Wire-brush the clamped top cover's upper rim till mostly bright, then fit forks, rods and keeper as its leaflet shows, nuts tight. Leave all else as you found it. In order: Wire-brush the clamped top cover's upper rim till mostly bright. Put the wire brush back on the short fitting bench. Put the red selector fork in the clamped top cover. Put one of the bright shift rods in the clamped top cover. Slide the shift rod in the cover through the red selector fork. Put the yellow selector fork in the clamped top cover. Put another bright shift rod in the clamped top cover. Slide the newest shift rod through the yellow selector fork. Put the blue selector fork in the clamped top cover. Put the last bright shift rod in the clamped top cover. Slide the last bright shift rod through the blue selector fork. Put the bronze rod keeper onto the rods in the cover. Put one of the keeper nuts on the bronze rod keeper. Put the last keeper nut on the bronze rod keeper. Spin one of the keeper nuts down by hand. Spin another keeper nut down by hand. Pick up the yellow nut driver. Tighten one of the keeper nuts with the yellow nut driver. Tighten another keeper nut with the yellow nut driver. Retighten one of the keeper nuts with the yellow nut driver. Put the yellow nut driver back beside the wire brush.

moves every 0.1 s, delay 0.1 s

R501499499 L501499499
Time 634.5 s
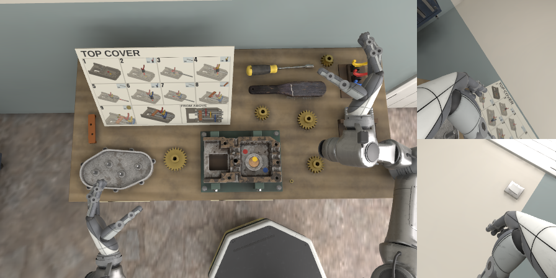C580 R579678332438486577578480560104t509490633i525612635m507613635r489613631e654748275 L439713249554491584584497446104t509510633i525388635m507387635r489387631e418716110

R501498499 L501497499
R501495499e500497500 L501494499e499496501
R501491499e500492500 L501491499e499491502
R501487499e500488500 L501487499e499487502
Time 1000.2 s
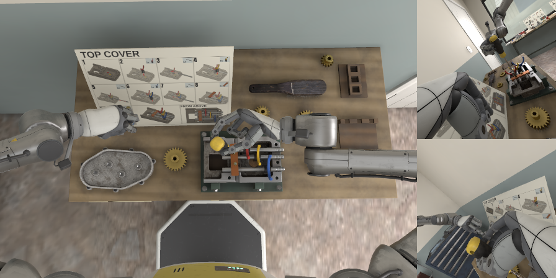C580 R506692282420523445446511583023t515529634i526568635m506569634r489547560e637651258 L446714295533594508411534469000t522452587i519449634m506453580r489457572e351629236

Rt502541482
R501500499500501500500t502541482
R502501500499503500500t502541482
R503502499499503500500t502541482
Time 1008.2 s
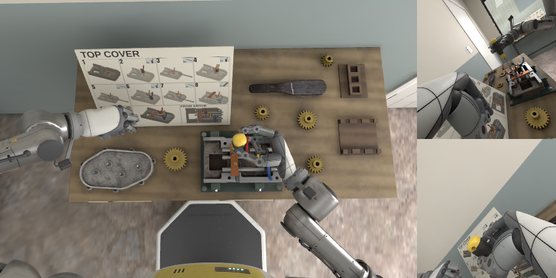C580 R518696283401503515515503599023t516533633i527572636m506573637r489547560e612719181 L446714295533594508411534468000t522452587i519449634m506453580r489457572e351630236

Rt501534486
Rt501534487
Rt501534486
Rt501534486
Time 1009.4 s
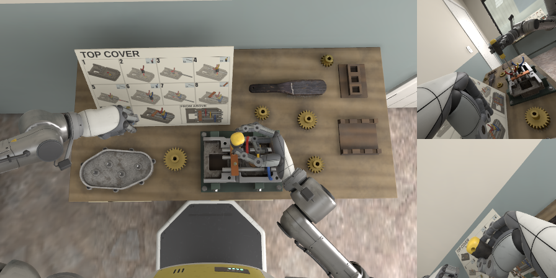C580 R518695284402503519519503598029t515529633i527575636m506575637r489547560e608721180 L446714295533594508411534468000t522452587i519449634m506453580r489457572e351630236

Rt498488501i499509499m500508499r500499505
Rt498487501i499509500m501509499r500499506
Rt498490501i500507500m501507499r500499506
Rt499495500i500504500r500499505
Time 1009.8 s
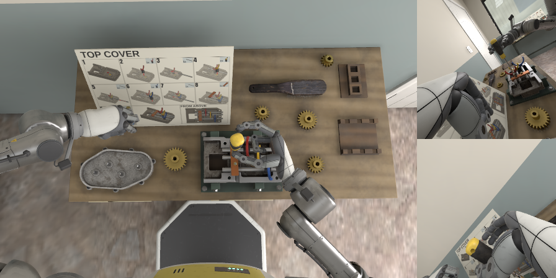C580 R518695284402503519519503598052t513517634i526585635m507585636r489545566e608721180 L446714295533594508411534468000t522452587i519449634m506453580r489457572e351629236

Rm500502500r500498504
hold
R501500499500498501500
R501500500500492501500
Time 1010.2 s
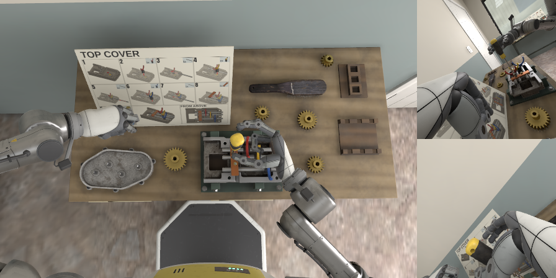C580 R518695284402503519519504598058t513514634i526588635m507588635r489543571e608722179 L446714295533594508411534468000t522452587i519449634m506453580r489457572e351629236

R502500501501484500500
R504501503501478500500
R505501505500475501500
R504500507500473501500
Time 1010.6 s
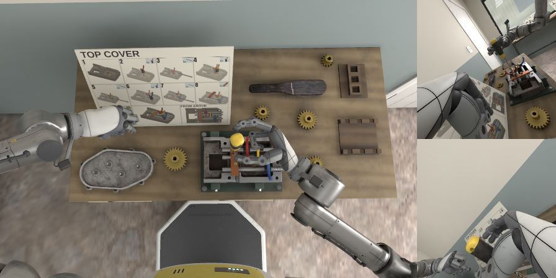C580 R518696284400502495495503600058t513514634i526588635m507588635r489543571e626710194 L446714295533594508411534468000t522452587i519449634m506453580r489457572e351630236

R503500507500472500500e540412596
R503500508500472500500e517422590
R500500506500470500500e498438583
R498500506501467500500e483452579
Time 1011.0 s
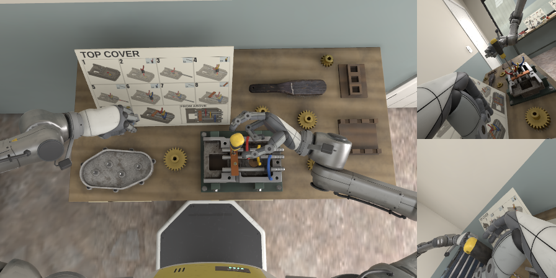C580 R519696285410500457457502590058t513514634i526588635m507588635r489543571e643679230 L446714296533594508411533468000t522452587i519449634m506453580r489457572e351629236

R497501505501465499500
R496501505501463499500
R494501504501463500500
R493500503500464500500
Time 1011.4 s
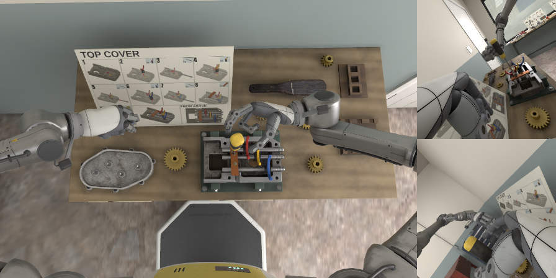C580 R519697286440500420420501560058t513514634i526588635m507588635r489543571e633664259 L446714295533594508411533469000t522452587i519449634m506453580r489457572e351629236

R492500502501466500500
R493500501501468500500
R493501500501470500500
R494500499501474500500
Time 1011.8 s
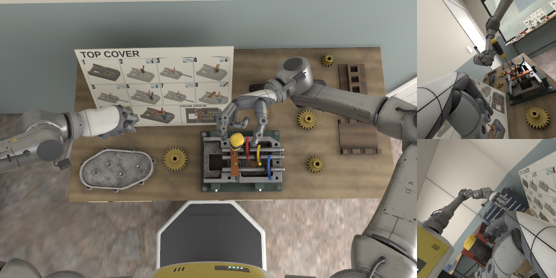C580 R518697287482499402402500518058t513514634i526588635m507588635r489543571e613662280 L446714295533594508411534469000t522452587i519449634m506453580r489457572e351629236

R494500499501478500500
R496500498501484500500
R499500498
hold
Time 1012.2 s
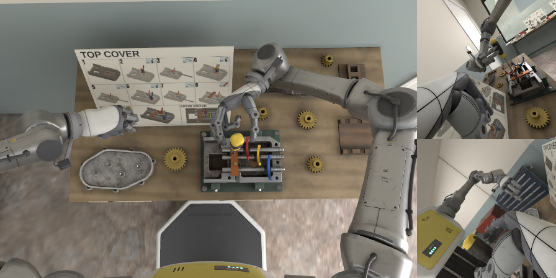C580 R517698287509500400400500491058t513514634i526588635m507588635r489543571e597663289 L446714296533594508411534468000t522452587i519449634m506453580r489457572e351629236

hold
hold
hold
R497499496499498499500t500503500i500498500m500498500
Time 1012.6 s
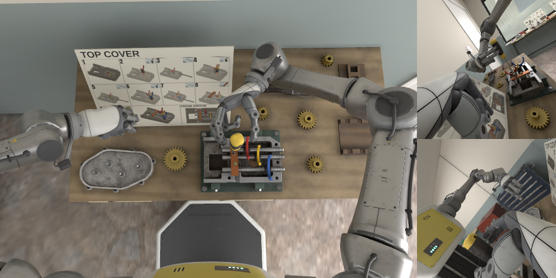C580 R517698287509500400400500491058t513514634i526588635m507588635r489543571e596662290 L446714295533594508411534469000t522452587i519449634m506453580r489457572e351629236

R496500493499496497500t501506500i500495500m500495500
R497500494i500495500m500495500
Rt501504500i500495500m500495500
Rt501503500i500495500m500495500
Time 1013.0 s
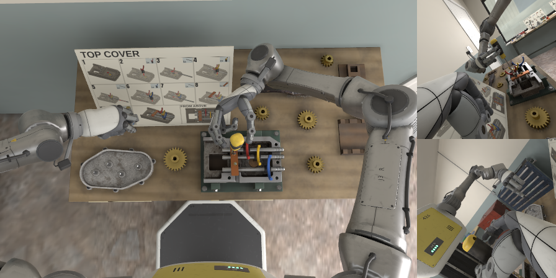C580 R515698285513499401401503487049t513518634i526584635m507584635r489543571e594662290 L446714295533594508411534468000t522452587i519449634m506453580r489457572e351629236

Rt500503500i500495500m500495500
Rt500503500m500497500
Rt500503500m500498500
Rt500499500i500499500
Rt500502500i500496500m500495500
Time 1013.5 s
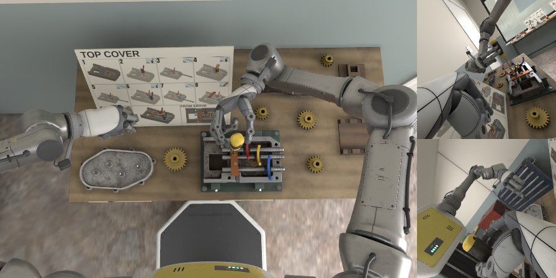C580 R515698285513499401401503487038t514523634i526577635m507577635r489543571e594662290 L446714295533594508411534469000t522452587i519449634m506453580r489457572e351629236

Rt501504500i500495500m500495500
Ri500495500m500495500
Rt501504500i500495500m500495500
Rt500499500i500498500m500499500
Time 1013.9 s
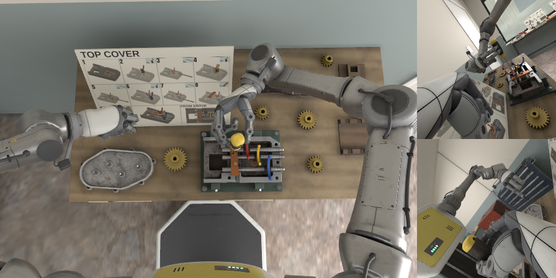C580 R515698285513499401401503487031t514525634i526573635m507572636r489543571e594662290 L446714295533594508411534468000t522452587i519449634m506453580r489457572e351629236

Rt501515497i499493498m500493497r500500499
Rt503532490i498487496m499487494r500500497
Rt505542483i497481493m499482491
Rt504540484m499482492r500500497
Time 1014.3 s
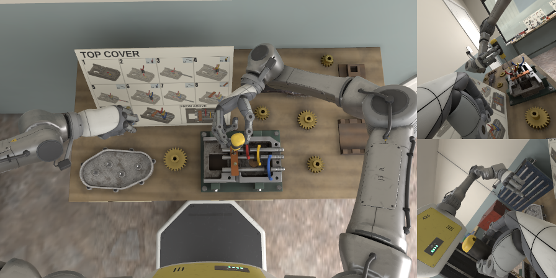C580 R515698285513499401401503487027t515527634i526571635m507571635r489543569e594662290 L446714295533594508411534468000t522452587i519449634m506453580r489457572e351629236

Rt505540483i497479492m499480491r500500497
Rt504540483r500500497
Rt504540483r500500497
Rt504540483i497479493r500501497
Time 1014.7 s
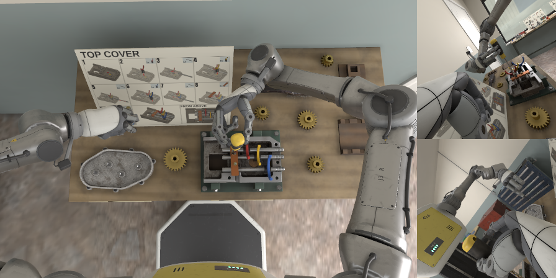C580 R515698285513499401401503487026t515528634i526571635m506570635r489543565e594662290 L446714295533594508411534468000t522452587i519449634m506453580r489457572e351629236

Rt504540483r500501497
Rt504540483e495494504
R500499498500500500500t504540483r500501498e490480509
Rt504540483e484471513
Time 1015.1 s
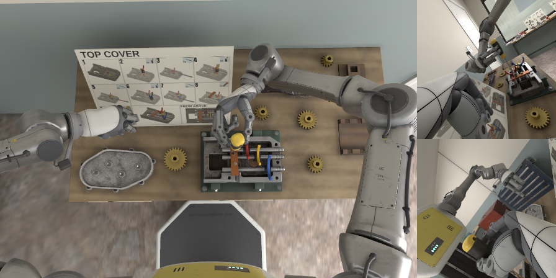C580 R516698285513499401401502487026t515528634i525571635m506570635r489544562e593661291 L446714295533594508411534468000t522452587i519449634m506453580r489457572e351629236

Rt504540483r500501499e483468512
R501499499t504540483r500502499e479469512
Rt504540483e476469511
Rt504540483e473471510
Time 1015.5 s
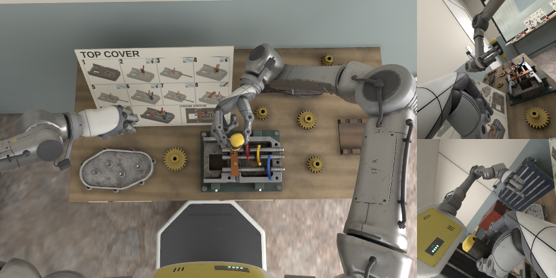C580 R515698285513499401401502487026t515528634i525571635m506570635r489546561e587649296 L446714295533594508411534468000t522452587i519449634m506453580r489457572e351629236

Rt503540483e470473509
Rt503540483e467474508
R501494499t503540483
R501486499t503540483
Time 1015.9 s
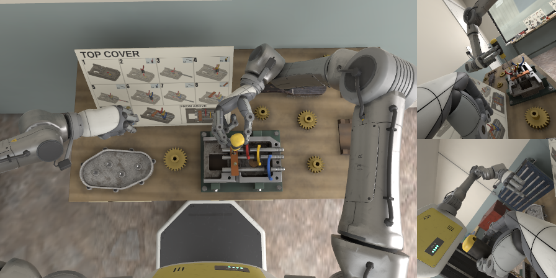C580 R515698285513499401401503487026t515528634i525571635m506570635r489547560e575637299 L446714295533594508411534468000t522452587i519449634m506453580r489457572e351629236

R502474499t503540483m500481492e514489497
R502464498t503540483e525487494
R505465505504504497500t503540483e531487492
R509470517509509492500t503540483e533479489
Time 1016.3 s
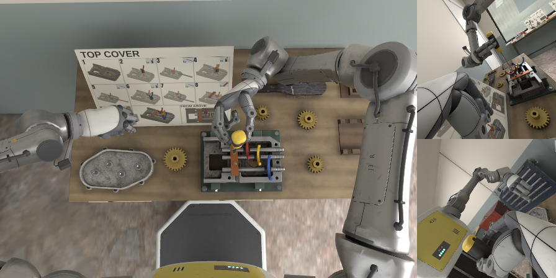C580 R516687285513500401401503487026t515528634i525570635m507570635r489547560e579630298 L446714295533594508411534469000t522452587i519449634m506453580r489457572e351629236

R514483527514513489500t503540483e529475488
R519496531517515487500t503540483
R521506531518516486500t503540483
R520511530518516486500t503540483
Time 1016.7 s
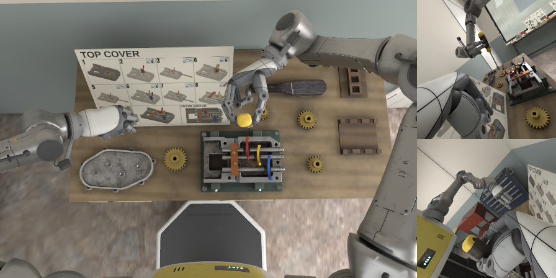C580 R520682295498516401402518505026t515528634i525570635m507570635r489547560e592620293 L446714295533594508411534468000t522452587i519449634m506453580r489457572e351629236

R519514530518516486500t502540483
R518516530518516486500t502540483
R517518530519516486500t502540483
R516519529519516486500t502540483
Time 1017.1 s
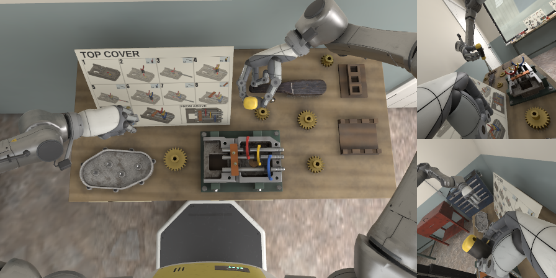C580 R527689309482542411411532533026t515528634i525570635m507570635r489547560e599611288 L446714295533594508411534468000t522452587i519449634m506453580r489457572e351629236

R515520529519516486500t502540483
R514523529519516486500t502540483
R514524529519516486500t502540483
R513526528519515486500t502540483
